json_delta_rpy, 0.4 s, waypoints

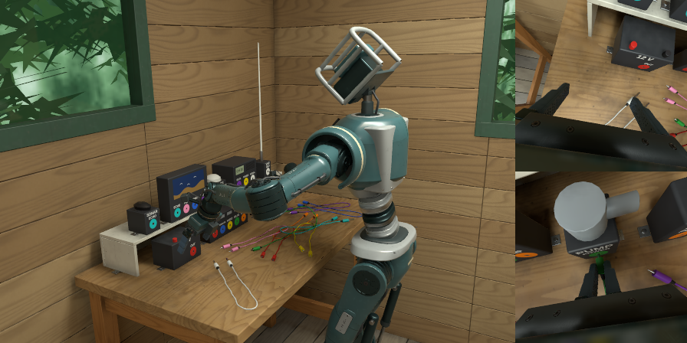R 545 -244 861, 50 1 -87, 1 -100 0, 13. L 439 397 964, 50 -1 -87, 0 -100 1, 110. Base. Camera -493 1423 1559, 53 -80 -26, -84 -55 -3

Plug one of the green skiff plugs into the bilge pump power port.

{"right": {"position": {"x": 20.6, "y": -1.0, "z": 3.2}, "rotation": {"roll": 0.0, "pitch": -0.5, "yaw": 0.3}, "grip": 0.00}, "left": {"position": {"x": 0.4, "y": 0.1, "z": 0.4}}, "base": {"forward": -0.6, "left": 0.3, "turn_left": 0.0}}
